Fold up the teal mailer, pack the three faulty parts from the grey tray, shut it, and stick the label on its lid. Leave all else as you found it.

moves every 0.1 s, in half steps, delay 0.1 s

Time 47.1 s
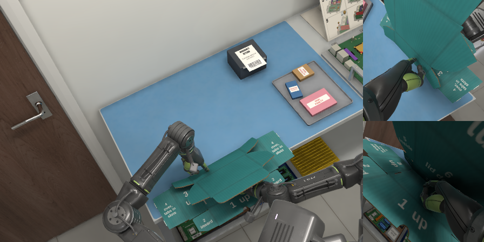C556 R503845410474593525435464567000t532578594i529610621m505540564r490537559l478538555e606808402 L462822416443581485423441474000t531417589i517361602m505460564r490462559l479462554e423780363

Ri498479506 L478478520498506499500i514496494
L467482516500504494500i512496493
Ri497479506 L459488515501502490500i505496493
L458494517502500488500i495495493
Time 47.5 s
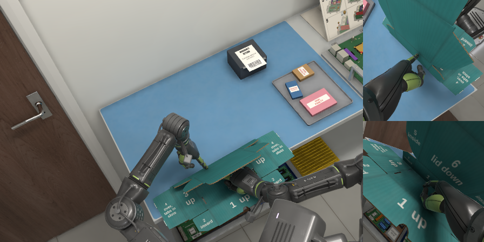C556 R503845410474593525435464567000t532578594i530610621m505540564r490537559l478538555e606808402 L459818420443580484423441477000t531417589i534357597m505460564r490462559l479462554e424778364

L462498516503500491500i487495494
L469502515502500494500i486501501
L476502513501498496500i493505507
Ri498480505 L481504512501498496500i500506508
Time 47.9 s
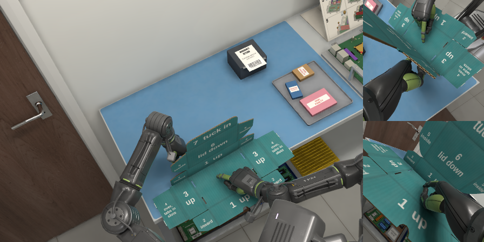C556 R503845410474593525435464567000t532578594i529610622m505540564r490537559l478538555e606808402 L450817423449585486419447476000t531417589i528350588m505460564r490462559l479462554e422778362

L480504510501496496500i504503505
L480504510
L464498506501494496500
Ri499480505 L435486498502488494500i501500500
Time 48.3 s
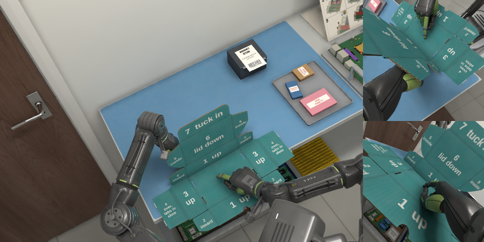C556 R503845410474593525435464567000t532578594i528610622m505540564r490537559l478538555e606808402 L446817425452586485418450474000t531417589i526356596m505460564r490462559l479462554e422779362

L413482482503484492500i500499499e468488463
L411486462502482494500
L414490449501480496500i500499499
Ri499480504 L418492444501478496500
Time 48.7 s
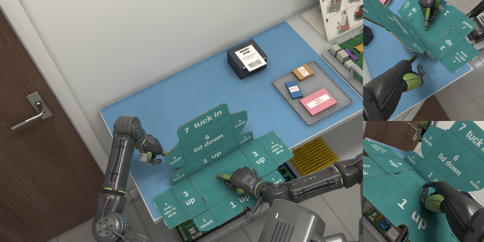C556 R503845410474593525435464567000t532578594i529610622m505540564r490537559l478538555e606808402 L432815423457589482419454465000t531417589i527356596m505460564r490462559l479462554e415778354

L438496440501478496500
L478502431504476495500
L515502422504474495500
L534504416504474495500
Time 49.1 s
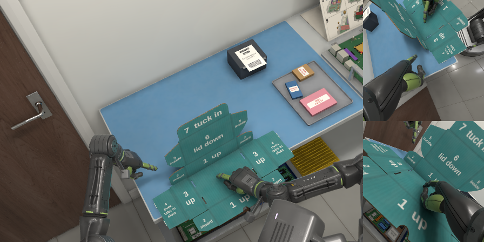C556 R503845410474593525435464567000t532578594i529609621m505540564r490537559l478538555e606808402 L417814407464591477425458449000t531417589i527355596m505460564r490462559l479462554e406779337

Ri498480505 L547508426503476492500
Ri498479505 L557510446503478492500
L567514479502484494500
L580520513502490494500e500500517
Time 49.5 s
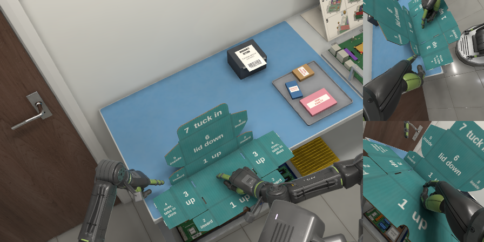C556 R503845410474593525435464567000t532578594i528610621m505540564r490537559l478538555e606808402 L427815391473593475434463435000t531417589i527355596m505460564r490462559l479462554e402780320

L589522536504494495500e508500543
L589522542503494497500
Ri499479506 L590522540503494497500
L588524539504494495500
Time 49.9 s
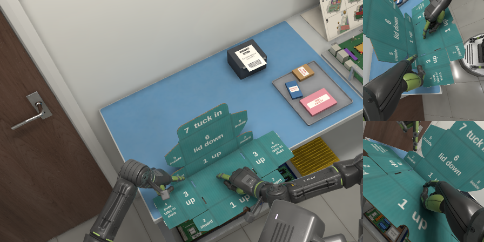C556 R503845410474593525435464567000t532578594i528610621m505540564r490537559l478538555e606808402 L446820395477594475437466430000t531417589i527355596m505460564r490462559l479462554e403781328

L570518531
L535510516
hold
L497502503501500498500
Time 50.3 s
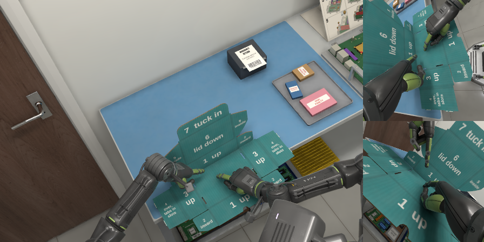C556 R503845410474593525435464567000t532578594i529610621m505540564r490537559l478538555e606808402 L460823401479595476439469428000t531417589i527355596m505460564r490462559l479462554e407783338

hold
L499500504
hold
hold
L496502505
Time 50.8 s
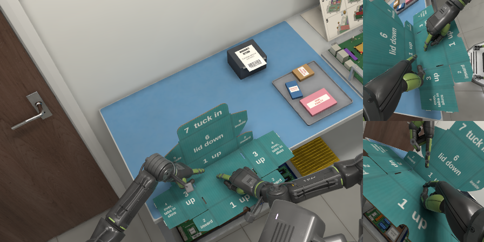C556 R503845410474593525435464567000t532578594i529610621m505540564r490537559l478538555e606808402 L460823401480595477439469427000t531417589i527355596m505460564r490462559l479462554e407783338

Ri499479505 L495504507
hold
hold
L499500504
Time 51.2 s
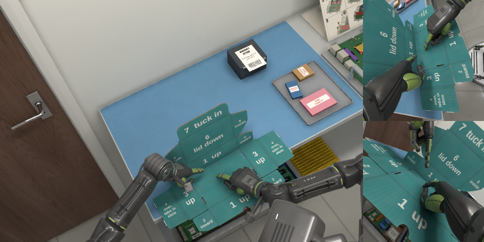C556 R503845410474593525435464567000t532578594i529610621m505540564r490537559l478538555e606808402 L460824402480595477439469427000t531417589i527355596m505460564r490462559l479462554e407783338

hold
L494498500
R501534509 L463492485499500502500
R497534514 L428482468497502503500
R494536517 L414478461495502502500
R493538521i497483504 L411478462495502502500
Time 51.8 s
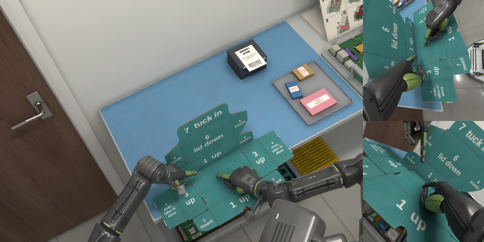C556 R502845411474593525435464566000t532578594i530607622m505540564r490537559l478538555e606808402 L452822398479595476439468428000t531417589i527355596m505460564r490462559l479462554e404783332

R493540525 L411480464494502504500
R496536524i497485504 L413482469494502504500
R498524516i496486504e479482512 L423486496497508503500
R502508511e480474514 L432492529499514502500e501492509
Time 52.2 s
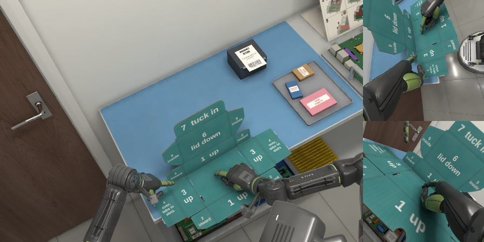C556 R500845413473593525434464566000t532578594i530605622m505540564r490537559l478538555e605808402 L435817390476594474438465430000t531417589i527355596m505460564r490462559l479462554e402781319

R504494508i496488503e485472514 L443496560500518500500
R508486503i496489503 L449500578501522498500
R519490488494500492500i496492502 L453500585503524499500
R529500472496496494500i498496501 L463502582504522499500
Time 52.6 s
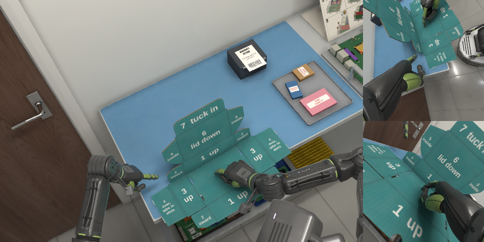C556 R500842415478595522433469568000t532578594i528598625m505540564r490537559l478538555e603803404 L419816400474594477429465439000t531417589i527355596m505460564r490462559l479462554e403780327

R523516476i499499500 L500508572506522494500
R511530487i500500499 L539518565510522489500
R506542494i501498500 L558526563512522485500
R506550496i501497501 L560528557512520485500
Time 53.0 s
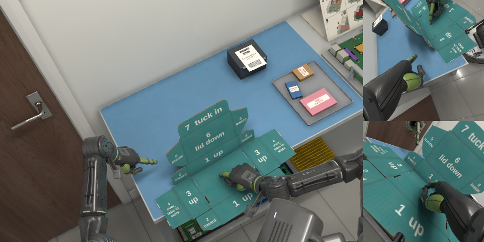C556 R504843411479595521432470567000t532578594i526602624m505540564r490537559l478538555e606804403 L417818416475595483419470449000t531417589i527355596m505460564r490462559l479462554e409781343

R503546499i502497501 L540518537508512490500
Ri502495502
hold
Ri503491504
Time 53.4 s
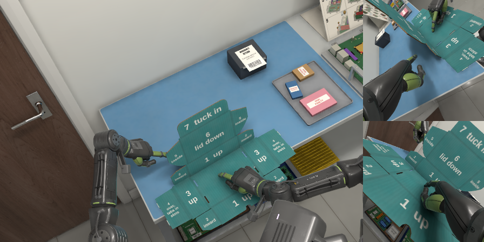C556 R504846410475594524433466566000t532579593i526613620m505540564r490537559l478538555e608808401 L428822425482598492412480458000t531417589i527355596m505460564r490462559l479462554e412784349

Rt501498503i503490504
Rt501497503i503489504
Rt501496504i504487505
hold
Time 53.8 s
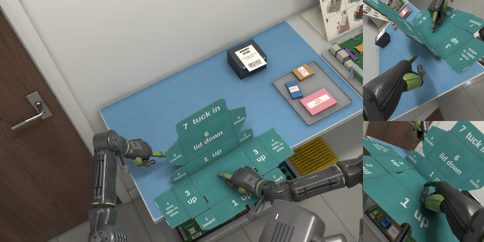C556 R504846410475594523433466566000t533580592i527615619m505540564r490537559l478538555e608808401 L427822425482598492412481457000t531417589i527355596m505460564r490462559l479462554e412784349

Rt500496505i504486505 L497502501
Rt500495505i503485505
Rt500495505i503484505
R500532500t500495505
Ri503484505 L516506502501504496500
Rt499496505 L547516504504506489500e498512493
Ri503484505 L565528508508508484500e499518497
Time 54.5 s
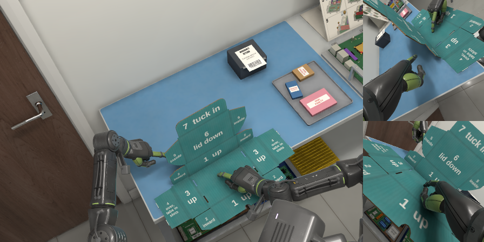C556 R504846411475594523433466566000t533579593i528613620m505540564r490537559l478538555e608808402 L427822425483598493411481458000t531417589i527355596m505460564r490462559l479462554e412785349

Rt499496505i503483505 L567534513509510480500e502522501
Rt499496505i503483506 L564538516508508477500e507532505
L563540520509508475500e511538510
Ri503482506 L559532508510508478500
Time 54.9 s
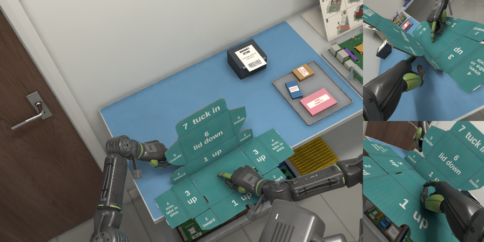C556 R504845411475594523434466566000t533578594i529613620m505540564r490537559l478538555e608808402 L444830427497600499407497464000t531417589i527355596m505460564r490462559l479462554e413790349

Rt498496505i503481506 L552516484508508484500
L539500473503506492500
Rt498496504 L528492476496504505500i501498497
Ri502481505 L519484483493502519500i502495493
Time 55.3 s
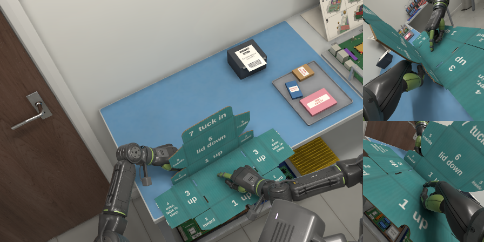C556 R504845411475594524434465566000t533578595i529612621m505540564r490537559l478538555e608808401 L455834426509599504406510469000t531417589i526355596m505460564r490462559l479462554e412795346

L515482488490502528500i503495493
Ri502481505 L512482489487500531500i504496493
Rt499497503 L512480491489500532500i504496493
L513478492489500532500i504497494
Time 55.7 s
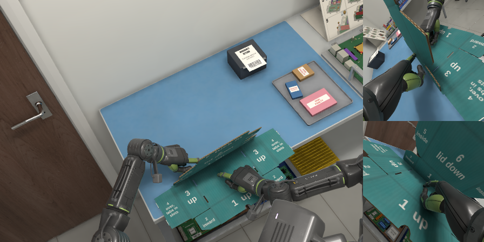C556 R504845411475594524434465566000t533577595i529611621m505540564r490537559l478538555e608808401 L458830422491600497405490469000t531417589i527351590m505460564r490462559l479462554e413790349

L514480490488500534500i503496493e518466532
Rt499497502i502481505 L514480490488500534500i501497495e520462533
Re487494506 L516480491489498532500i499498497
Ri502480505 L519482488487498531500i497502503
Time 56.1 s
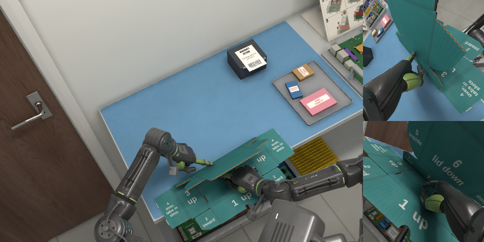C556 R504845411474594524434465566000t533577595i529611621m505540564r490537559l478538555e608808402 L460825419466593490411464470000t531417589i529349586m505460564r490462559l479462554e417783356

Rt499497503 L522486486486496533500i497506510
Rt499498503i502479505 L519494488490496528500i498511515
L512504491494500517500i501512515
Ri501479505 L505514491495502509500i506513515
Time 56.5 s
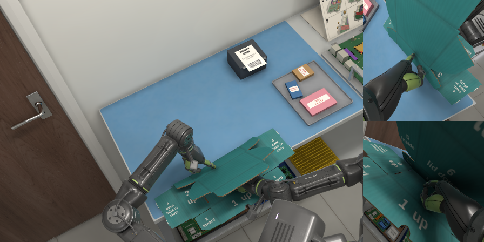C556 R504845411474594524434465566000t532577594i529611621m505540564r490537559l478538555e608807402 L464821416448583482422445471000t531417589i524350589m505460564r490462559l479462554e423778363

L501518490494502506500i512514515
Rt499498503 L500520489493502508500i512514514
Ri500478505 L497520490i512513513
Rt500499503 Li512511511
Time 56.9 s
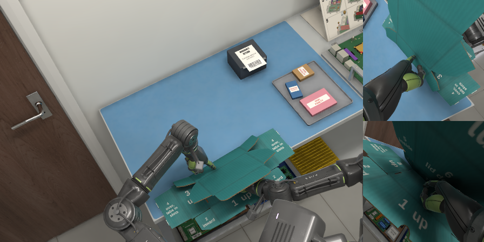C556 R504845411475594524434465566000t532577595i530611621m505540564r490537559l478538555e608807402 L466821415445582481424442469000t531417589i521355595m505460564r490462559l479462554e424777364

Li512510510
Ri500477505 Li512509509
Rt500498501 Li513508508
Li513507507
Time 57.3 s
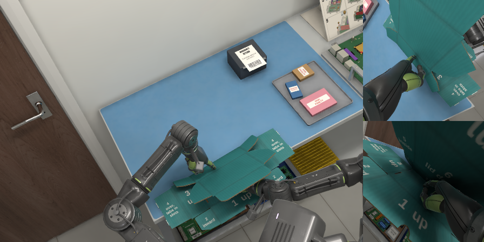C556 R504845411475594524434465566000t532578595i530611620m505540564r490537559l478538555e608807402 L466821415446582481424443468000t531417589i522355595m505460564r490462559l479462554e423778363

Ri499477506 Li513506506
Ri499476506 Li513506506
Li513506506
hold
Li513507507
Li513508508
Li512509510
Ri499475506 Li512511511
Li512512512
Rt501499501 Li512511511
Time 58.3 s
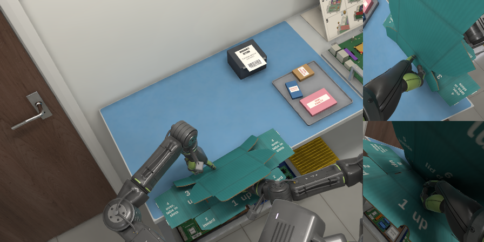C556 R504845411474594524434465566000t532578595i529611621m505540564r490537559l478538555e608807402 L466821415446582481424443468000t531417589i522355595m505460564r490462559l479462554e423778363

Li512512512
hold
Ri498474506
Li512511511
Li512511510
Rt500499501 Li512510509
Li512509509
Li512511511
Ri499473507 Li512512512
Li512513513
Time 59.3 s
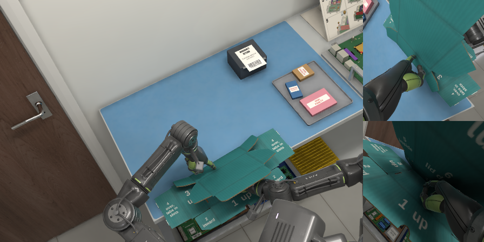C556 R504845411474594524433465566000t533578595i529611621m505540564r490537559l478538555e608807402 L466821415446582481424443468000t531417589i522355595m505460564r490462559l479462554e423778363

Li512514513
Ri499473506 Li512513512
Ri499472506 Li512512511
hold
Ri499473505 Li512512511
hold
Rt500501500 Li512513512
Ri499474505
Li512514513
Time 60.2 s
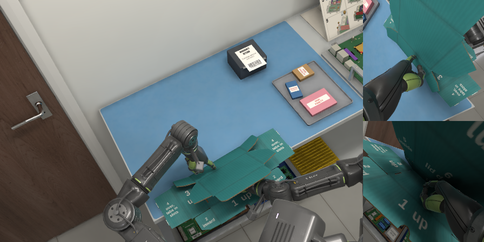C556 R504845411474593524434464566000t533578595i529610621m505540564r490537559l478538555e608807402 L466821415446582481424443468000t531417589i522356596m505460564r490462559l479462554e423778363

Rt500500499
hold
Ri499473505 Li511515513
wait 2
Li512513512
Li512511511
Li512510510
Li512510510
hold
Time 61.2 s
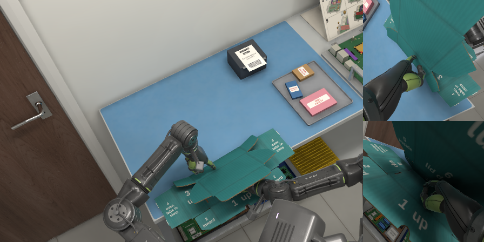C556 R504845411474593524434464566000t533578594i529610621m505540564r490537559l478538555e608807402 L466821415446582481424443468000t531417589i522356596m505460564r490462559l479462554e423778363

Ri498473506 Li512512512
hold
Li512511511
Li513508508
Li513506505
Ri499472506 Li513504503
Li513503502
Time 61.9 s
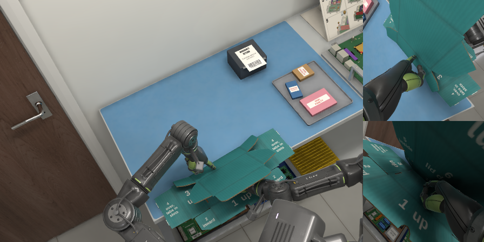C556 R504845411474593524434465566000t533578594i528611621m505540564r490537559l478538555e608807402 L466821415446582481425443468000t531417589i522355595m505460564r490462559l479462554e423778363

Li513507506
Ri499472506 Li512509510
Li512512513
Li512510511
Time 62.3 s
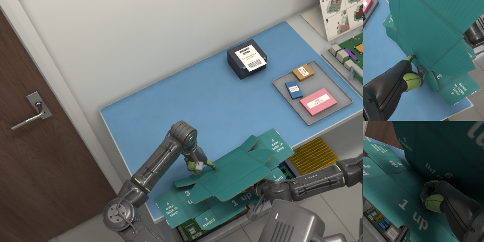C556 R504845411474593524434464566000t533578594i528610621m505540564r490537559l478538555e608807402 L465821415446582480425443468000t531417589i522354593m505460564r490462559l479462554e423778363

Li512512513
Li512514514
Li512513513
Ri499471506 Li513507508
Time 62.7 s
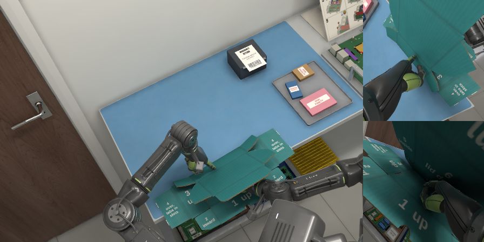C556 R504845411474593524434464566000t533578594i529610621m505540564r490537559l478538555e608807402 L466821415446582481424443468000t531417589i522356596m505460564r490462559l479462554e423778363

Li513504504
Li514501500
Li514499497
Ri499471505 Li514498495
Li514500498
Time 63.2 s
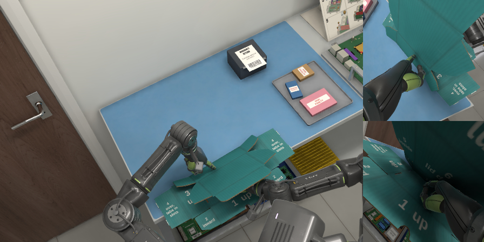C556 R504845411474593524434464566000t533578594i529610621m505540564r490537559l478538555e608807402 L465821415446582480425442468000t531417589i523353593m505460564r490462559l479462554e423778363

Li513505505
Li512510511
Ri500473505 Li512511513
Li512510511
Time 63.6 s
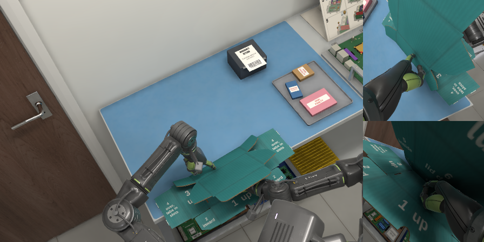C556 R504845411474593524434464566000t533578594i528609622m505540564r490537559l478538555e608807402 L465821415446581480425442468000t531417589i523352591m505460564r490462559l479462554e423778363

Li512509511
Ri499473505 Li512511512
Li512513513
Li513508508
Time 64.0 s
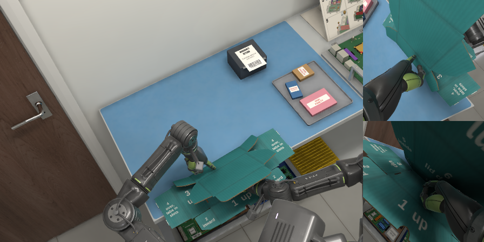C556 R504845412474593524434464566000t533578594i529609621m505540564r490537559l478538555e608807402 L465821415446582480425443468000t531417589i523355595m505460564r490462559l479462554e423778363

Li513504504
Ri498473505 Li513503502
Li514502501
Li514501500
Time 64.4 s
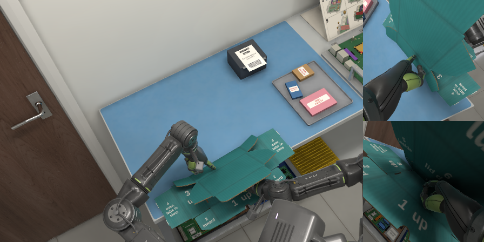C556 R504845411474593524434464566000t533578594i529609621m505540564r490537559l478538555e608807402 L465821415446582480425442468000t531417589i523354594m505460564r490462559l479462554e423778363

Ri499474505 Li513504503
Li513506506
Li513509509
Li512513514
